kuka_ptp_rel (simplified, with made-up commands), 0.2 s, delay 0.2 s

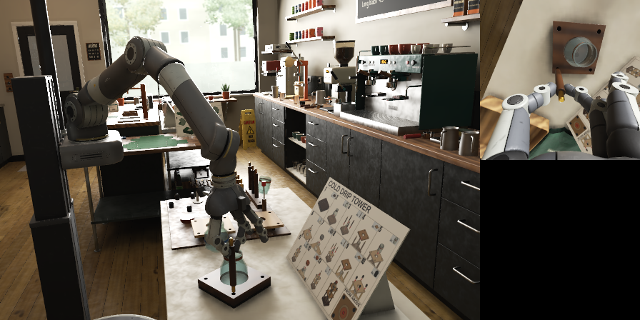R joints 56 59 -12 71 1 60 -115, 390 -595 949, 6 2 -100, 90 44 7, 10, tips 0 -18 175, 30 101 174, 0 16 177, -30 95 176. Torso joints 885. Base. Camera 119 -1527 1427, 30 92 -25, 95 -32 -4

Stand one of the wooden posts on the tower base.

PTP_REL {A1 -0.01, A2 0.32, A3 0.07, A4 -0.05, A5 0.12, A6 -0.37, A7 0.14}
GRIP(0.0)
